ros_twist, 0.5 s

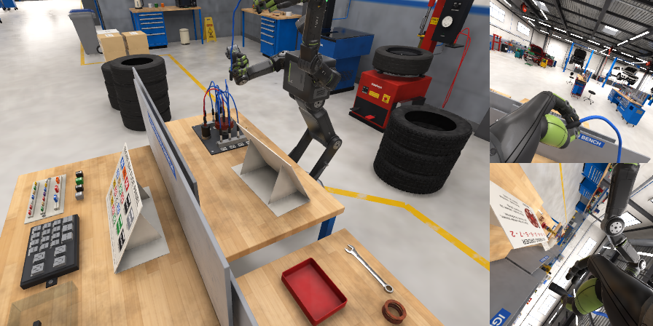R 556 95 1299, 78 62 -11, -62 78 -5, 28, tips 15 25 125, 24 68 125, 6 68 125, -10 41 66, -21 39 59. L 552 306 1603, 55 -71 -45, -84 -49 -25, 10, tips 15 -34 124, 24 -58 125, 7 -60 125, -10 -43 56, -22 -42 51. Base. Camera 1115 1296 1708, -37 -72 -59, -89 46 0

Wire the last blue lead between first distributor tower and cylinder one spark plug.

right_twist: {linear: {x: 0.032, y: 0.026, z: -0.007}, angular: {x: 0.00, y: 0.01, z: 0.01}}
right_gripper: {position: 0.028}
right_thumb: {thumb_x: 0.000, thumb_y: 0.000, thumb_z: 0.000}
right_index: {index_x: 0.000, index_y: 0.000, index_z: 0.000}
right_middle: {middle_x: 0.000, middle_y: 0.000, middle_z: 0.000}
right_ring: {ring_x: 0.000, ring_y: 0.000, ring_z: 0.000}
right_little: {little_x: 0.000, little_y: 0.000, little_z: 0.000}
left_twist: {linear: {x: -0.001, y: 0.000, z: 0.000}, angular: {x: 0.00, y: 0.00, z: 0.00}}
left_gripper: {position: 0.000}
left_thumb: {thumb_x: 0.000, thumb_y: 0.000, thumb_z: 0.000}
left_index: {index_x: 0.000, index_y: 0.000, index_z: 0.000}
left_middle: {middle_x: 0.000, middle_y: 0.000, middle_z: 0.000}
left_ring: {ring_x: 0.000, ring_y: 0.000, ring_z: 0.000}
left_little: {little_x: 0.000, little_y: 0.000, little_z: 0.000}
cmd_vel: {linear: {x: 0.000, y: 0.000}, angular: {z: 0.000}}
